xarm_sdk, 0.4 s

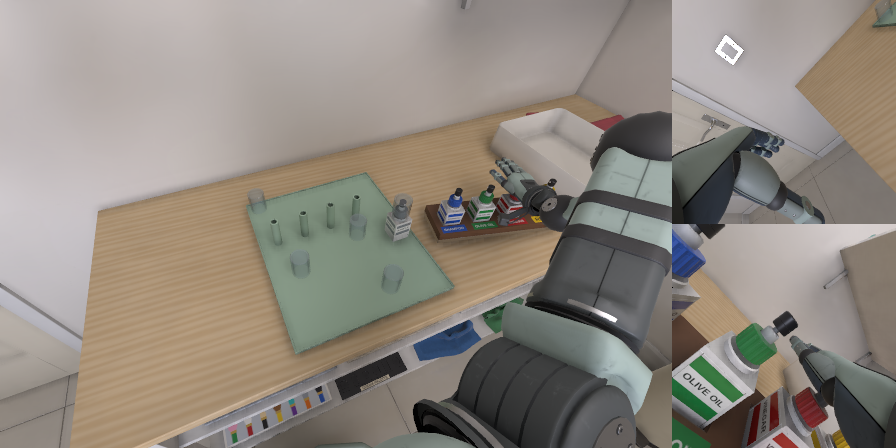R 374 -704 62, 38 -28 -88, 75 -47 47, 25, tips 46 87 63, 22 120 81, 3 129 86, -14 120 85. L 456 331 202, 0 -1 -100, -100 0 0, 81, tips 13 10 103, 18 -89 104, 3 -89 105, -11 -90 102. Base. Head -33 48. Camera 115 -35 600, 56 -36 -75, -54 -84 0
right.set_servo_cartesian([374.0, -704.2, 61.6, 151.9, 1.5, 57.0])
right.set_gripper_position(263)
right.move_thumb(46.5, 87.1, 62.7)
right.move_index(22.3, 120.4, 81.1)
right.move_middle(3.5, 128.8, 85.6)
right.move_ring(-14.2, 119.5, 84.8)
left.set_servo_cartesian([455.9, 330.9, 201.8, 180.0, -0.3, -90.0])
left.set_gripper_position(850)
left.move_thumb(12.6, 10.3, 103.3)
left.move_index(17.7, -89.0, 104.3)
left.move_middle(3.4, -89.5, 105.3)
left.move_ring(-10.6, -90.1, 102.1)
base.move(0.0, 0.0, 0.0)
head.move(-32.9, 48.4)

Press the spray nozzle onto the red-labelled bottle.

right.set_servo_cartesian([367.5, -705.5, 45.9, 152.0, 0.4, 56.6])
right.set_gripper_position(264)
right.move_thumb(46.6, 87.0, 62.7)
right.move_index(22.3, 120.5, 81.0)
right.move_middle(3.4, 128.4, 86.0)
right.move_ring(-14.6, 122.3, 81.0)
left.set_servo_cartesian([457.0, 327.1, 203.3, 179.9, 0.0, -90.0])
base.move(-0.1, 0.1, 0.0)
